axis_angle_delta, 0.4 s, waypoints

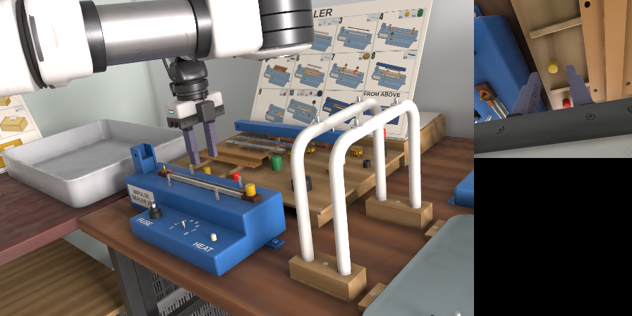R 720 137 44, 0 0 -100, 99 -17 0, 37. Base. Camera 113 -474 328, 71 62 -33, 60 -78 -15

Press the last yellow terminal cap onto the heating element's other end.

position: 0.0 -0.1 -1.1; rotation: 0.05 -0.05 -1.00 0.5
base: 0.0 0.0 0.0
